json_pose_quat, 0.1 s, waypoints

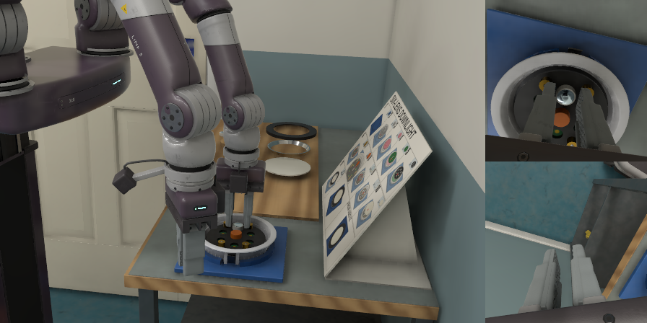R 474 -321 138, 1 0 -100, -60 80 0, 17. L 458 -16 55, -1 0 -100, 98 19 -1, 25. Base. Camera 718 -951 553, -25 90 -36, 96 28 4
{"right": {"position": [0.474, -0.321, 0.138], "rotation": [0.003, -0.318, 0.948, 0.000], "gripper": 0.017}, "left": {"position": [0.458, -0.016, 0.055], "rotation": [0.001, -0.635, -0.772, 0.003], "gripper": 0.025}, "base": [0.000, 0.000, 0.000]}

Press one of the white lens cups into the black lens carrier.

{"right": {"position": [0.474, -0.320, 0.138], "rotation": [0.004, -0.319, 0.948, -0.001]}, "left": {"position": [0.458, -0.016, 0.057], "rotation": [0.000, -0.639, -0.769, 0.003]}, "base": [0.000, -0.001, -0.001]}
